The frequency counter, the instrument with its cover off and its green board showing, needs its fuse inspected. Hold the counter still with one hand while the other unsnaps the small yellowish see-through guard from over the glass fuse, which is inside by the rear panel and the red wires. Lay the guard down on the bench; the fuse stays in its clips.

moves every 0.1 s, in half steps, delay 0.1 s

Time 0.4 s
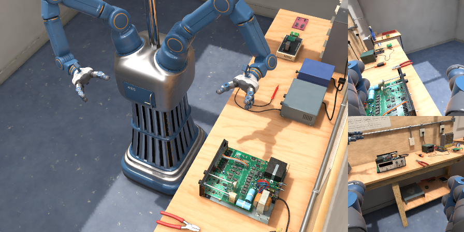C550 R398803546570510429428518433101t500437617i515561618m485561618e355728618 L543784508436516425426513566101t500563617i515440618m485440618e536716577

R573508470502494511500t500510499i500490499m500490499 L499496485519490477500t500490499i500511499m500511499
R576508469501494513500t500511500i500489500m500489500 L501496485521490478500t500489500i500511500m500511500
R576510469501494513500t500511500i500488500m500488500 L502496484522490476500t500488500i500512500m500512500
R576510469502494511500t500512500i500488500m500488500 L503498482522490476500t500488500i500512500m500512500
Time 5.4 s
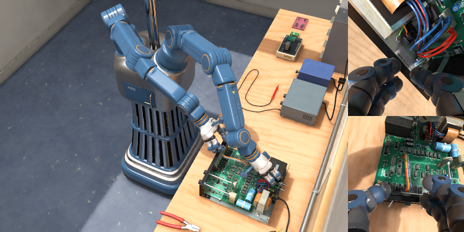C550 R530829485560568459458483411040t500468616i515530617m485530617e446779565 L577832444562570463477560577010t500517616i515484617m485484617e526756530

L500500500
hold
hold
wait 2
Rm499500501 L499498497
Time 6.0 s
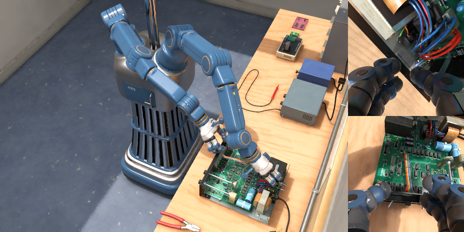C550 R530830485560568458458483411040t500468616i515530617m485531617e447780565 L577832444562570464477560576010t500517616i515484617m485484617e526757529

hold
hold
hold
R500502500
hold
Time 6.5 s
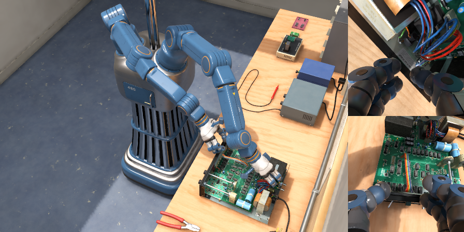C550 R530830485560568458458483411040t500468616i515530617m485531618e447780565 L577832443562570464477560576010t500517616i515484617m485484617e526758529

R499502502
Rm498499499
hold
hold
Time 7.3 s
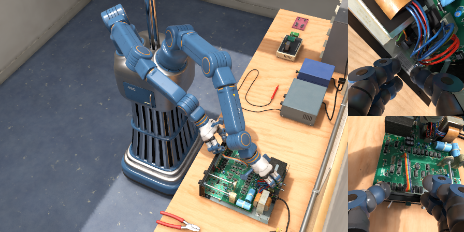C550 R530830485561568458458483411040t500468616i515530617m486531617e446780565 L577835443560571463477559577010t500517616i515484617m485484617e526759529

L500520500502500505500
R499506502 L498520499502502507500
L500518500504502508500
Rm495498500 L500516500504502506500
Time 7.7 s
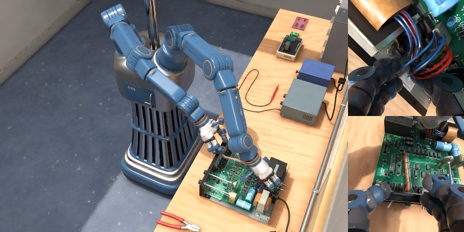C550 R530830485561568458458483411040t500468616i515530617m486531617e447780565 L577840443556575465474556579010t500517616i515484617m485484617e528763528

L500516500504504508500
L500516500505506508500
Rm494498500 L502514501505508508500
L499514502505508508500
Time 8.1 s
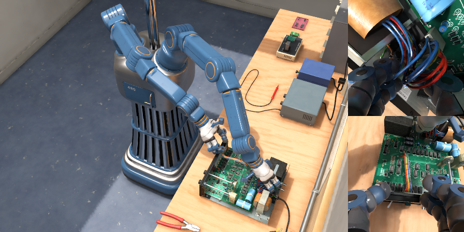C550 R530830485561568458458483411040t500468616i515530617m486531617e447780565 L577843443550579465475552582011t500517616i515484618m485484617e531767529

L499512502505508508500
Rm493498499 L499512502504510506500
L499510502503512503500
L498510499503510503500
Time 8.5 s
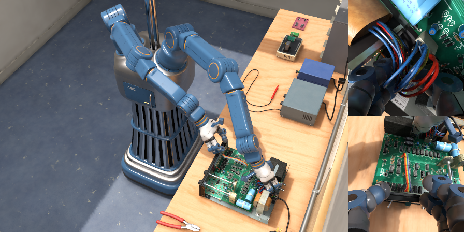C550 R530830485561568458458483411040t500468616i515530617m486531617e447780565 L576846443544583465479548585011t500517616i515484618m485484617e534769530

L498508499503508503500
Rm493498500 L500508500501506503500
Rt500500501m492498500 L501506498502506501500
L501504498
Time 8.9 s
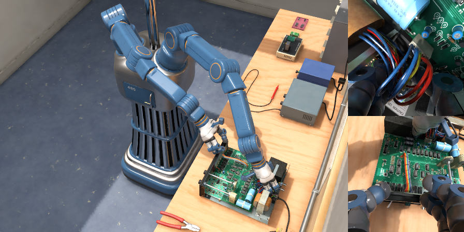C550 R530830485561568458458483411040t500468616i515530617m486531618e447780565 L576848443541584464483546587010t500517616i515484617m485484617e535770531

R501508503m492498499 L501504498500502500500
hold
Rm492498499 L500502500
hold
Rt500500499m492498499
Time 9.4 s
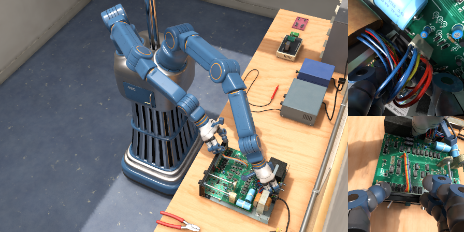C550 R530830485561567458458482411040t500468617i515530617m486531617e447780565 L576848443540584463484546587010t500517616i515484617m485484617e535770531

Lm500502500
Rm491498499 Lt500497499i500502499m500502499
Lt500493496i500506497m500505497
Lt500489493i500509495m500508495
Li500509495
Lm500507496
Lt500492495i498507496
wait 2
Rm491498499 L500496500
L501494498
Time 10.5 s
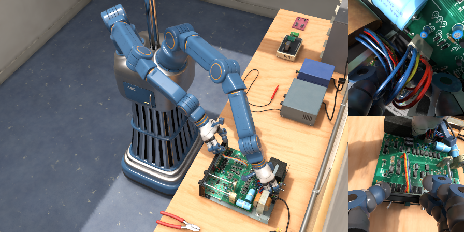C550 R530830485560567458458482411040t500468616i515530617m485531617e447780565 L577848443540584464484546587004t500514614i517487616m485487616e535771531

R499506504 L501492498496496499500
L501490498494496498500
L501488498493494495500
Rm491497499 L503490499491492495500
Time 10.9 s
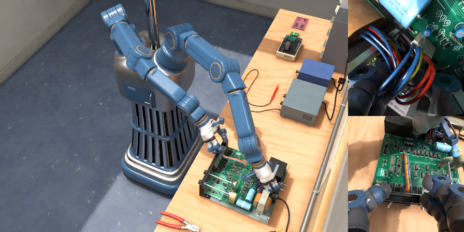C550 R531830485561567458458482411040t500468616i515530617m485531617e447780565 L577847443542583462483548586002t500513614i517487616m486489615e535769531

R499508502 L503490497490490492500t500493496i496507496
L501490496488488491500
L503492499491486490500t500498499i496505497m501500500
Rm490497499 L504488500491486490500i496506497
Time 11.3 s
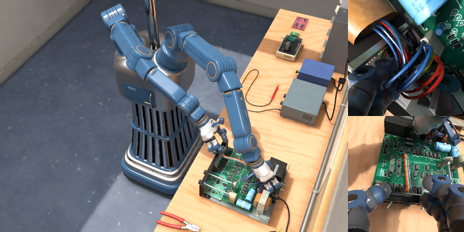C550 R531830485561567458458482411040t500468616i515530617m485531617e447780565 L577845442551576460478557580002t500512613i516486616m484490614e530766529

L503486499493490491500e487492495
L503486499495492492500
L504486501495492492500t500496498
L502482501495492492500i497507496m501501500
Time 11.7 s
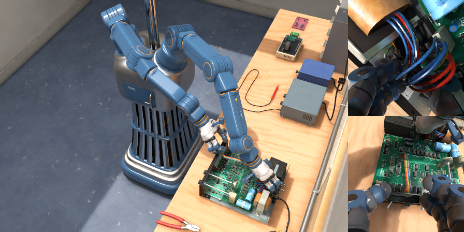C550 R531830485561567458458482411040t500468616i515530617m485530617e447780565 L578841442559570460477562575003t500513614i516486616m485490615e527764528

Rm491498499 L500480500496494494500
L501482503498496495500i497508496
L503478503500496496500t500495498m501502499
L502476501499496497500t500495497
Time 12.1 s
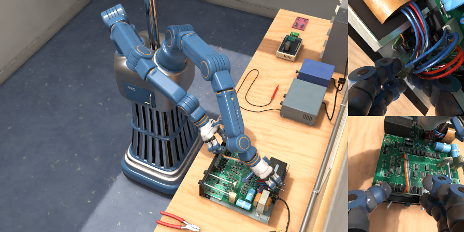C550 R531830485561567458458482411040t500468616i515530617m485530617e447780565 L578837443564567461477565573002t500513614i516486616m485490615e525761527

L502478501t500494497i496508495
L501480503499498497500i496509495
L501484503m502502499
L500490500i496510494
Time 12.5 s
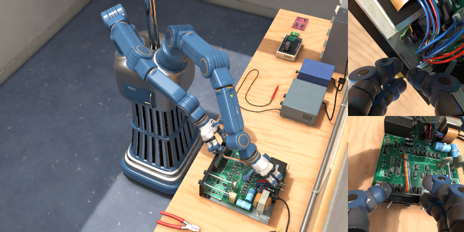C550 R531830485561567458458482411040t500468616i515530617m485530617e447780565 L578833443565565461476566572002t500512614i516486616m484490615e524759528

hold
Lt500493496m502503498
hold
Li496511494
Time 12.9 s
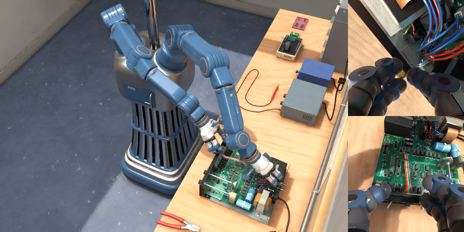C550 R531830485561567458458482411040t500468616i515530617m485530617e447780565 L578832443565565462476566572002t500512614i516486617m485490615e524758528

hold
hold
hold
L502500501
hold
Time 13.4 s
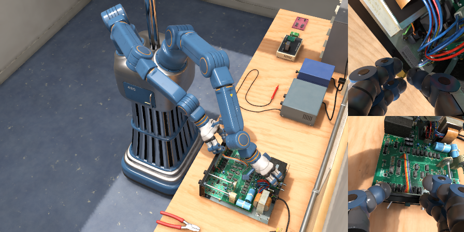C550 R531830485561567458458482411040t500468616i515530617m485530617e447780565 L578832443565565462476566572001t500512614i516487617m485490615e524758528

hold
Lt501494497i495511493m502502499
hold
Rm492498499 L498496510504500501500
L493490529508502501500i495510494
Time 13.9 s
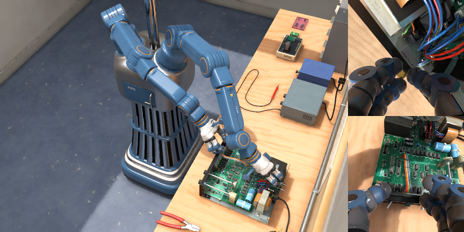C550 R531830485561567458458482411040t500468616i515530617m485530617e447780565 L579832443565565462476566572002t500512614i516487617m485490615e524758528

R499506504 L492484557512506502500t501495497
R496500505 L491482582513506505500m503501499
R492488505 L494486596515506506500
R485472507 L498490602517506506500i495509494
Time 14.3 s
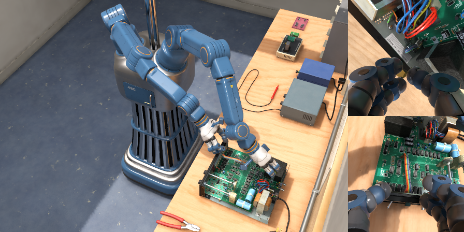C550 R531830485561568458458482411040t500468616i515530617m485531618e446780565 L577829455563569465478559577002t500513615i516487617m485490615e525746534

R478462507 L501494605516504508500t501496497
R475460503m504500500 L504498604514504508500e516448553
R473464503m506501500 L506502603516504508500
R470466501m506501500 L506508603517502511500t501493496i494510494m502502499
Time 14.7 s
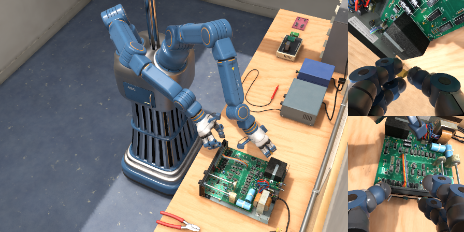C550 R526822487560568458458483411039t500468616i515530617m479529617e438769563 L577828480557577471479548585002t500513614i516487616m485490615e528729548

R468468501m504501500 L503524593518502515500t501492496m502503499
R468470501 L504546581520504520500i495511493m502503498
R470470501 L505564560523502524500t501492496
R468470501 L504578536522502526500t501493496m502503498
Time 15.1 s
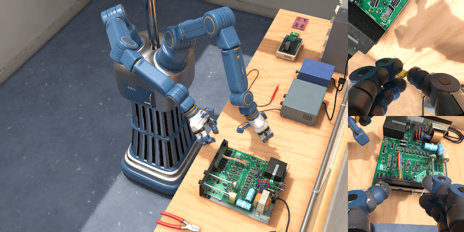C550 R518815487560568458458483411039t500468616i515530617m484530617e430763562 L578835499546587482475532592002t500513615i516487616m485490615e533729552

R472474500 L501574515519500524500
R480482501 L500560506514500520500t501494497i494510494m502502499
R490488503 L499542502510502512500t501495497
L502528501t501495497
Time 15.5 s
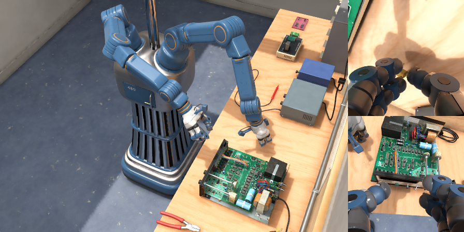C550 R513810487560568458458483411039t500468616i515530617m485530617e425759562 L578850502531595494472515595002t500513615i516487616m485490615e541739550

R498498499 L500518500t501495497m502501499
L500512500t501495497i494509494
Lt501495497
L499502502m502501500
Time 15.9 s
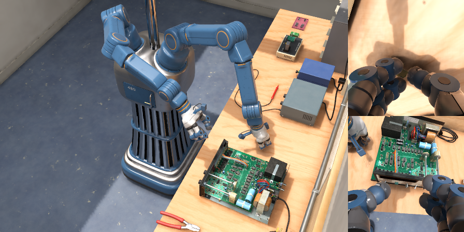C550 R513810487560568458458483411039t500468616i515530617m485530617e425759562 L578854502530595495472514595002t500513615i516487616m485490615e542741549

Lt501495497
hold
hold
L500500500t500497498i498505497m501500499
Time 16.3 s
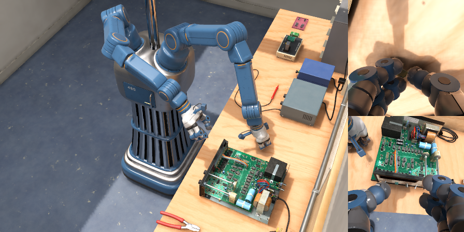C550 R513810487560568458458483411039t500468616i515530617m485530617e425759562 L578854502530595495472514595002t500513615i515487616m485490616e542741549

L500498500t500499500i500501500m500499500
L500496500t500501500i500499500
L502494501t500502500i499498500m500498500
L502488501t500503499i499498499m500497500
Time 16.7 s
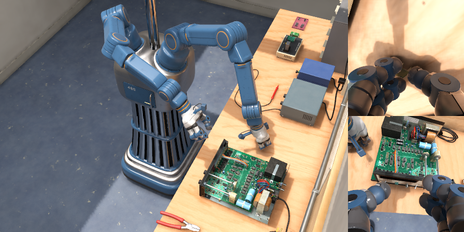C550 R513810487560568459458483411039t500468616i515530617m485530617e425759562 L578853502530595495472514595004t500514615i516485617m485489616e542741549

L500480500i499497499m500496500
L495470502t500510500i499490500m500490501
L492458505t500515501i500485501m500485501
L484446509499500497500t500515501i500486501m500485501
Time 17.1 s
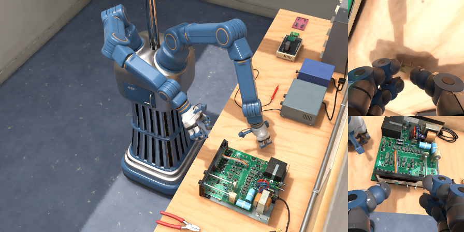C550 R513810487560568459458483411039t500468616i515530617m485530617e425759562 L578849503530595495472514595011t500518614i515482616m485486616e541738550

L476436512500500494500m500487501e477450528
L470432517502502490500
L468436518500502487500
L471450515500500489500
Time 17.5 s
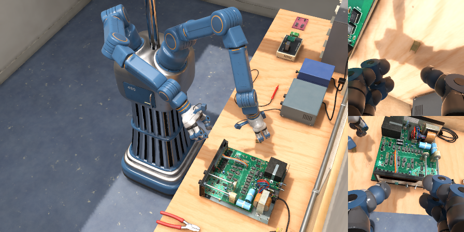C550 R513810487560568459458483411039t500468616i515530617m485530617e425759562 L573836505534594494474515595039t500531615i515470617m485471617e535727556

L479466511501500492500
L491484507
L499496502
hold
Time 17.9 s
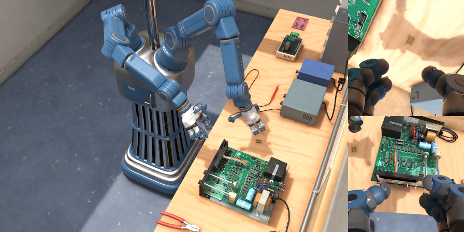C550 R513810487560568459458483411039t500468616i515530617m485530617e425759562 L568828508540591494475517595041t500532616i515468617m485469617e530721560

hold
hold
hold
hold
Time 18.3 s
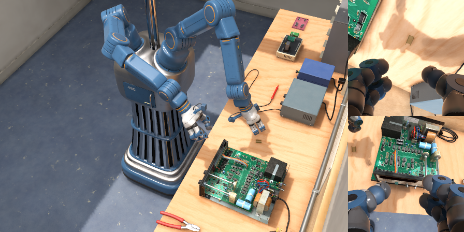C550 R513810487560568458458483411039t500468616i515530617m485530617e425759562 L568828508540591494475517595041t500532616i515468617m485469617e530721560

hold
hold
hold
hold
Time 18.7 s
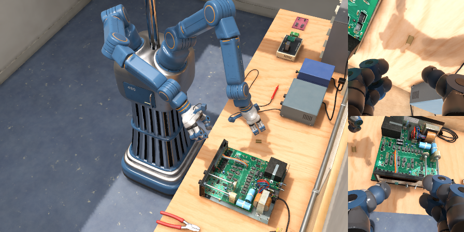C550 R513810487560568458458483411039t500468616i515530617m485530617e425759562 L568828508540591494475517595041t500532616i515468617m485469617e530721560

done
